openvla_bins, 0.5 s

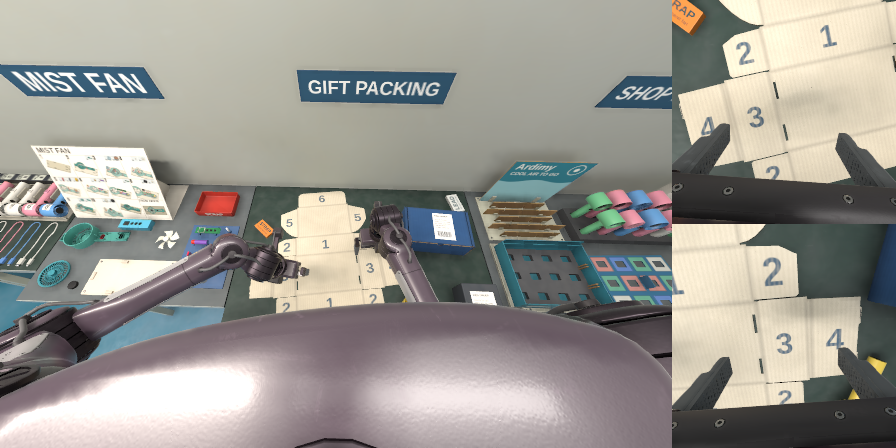R 130 88 772, 0 50 87, 99 -9 5, 110. L -152 142 717, 9 25 97, 98 17 -13, 110. Base. Head -6 60. Camera 1639, 0 -49 -87

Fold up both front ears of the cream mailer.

128 128 128 128 128 128 255 72 194 111 81 105 114 255 128 128 128 128 128
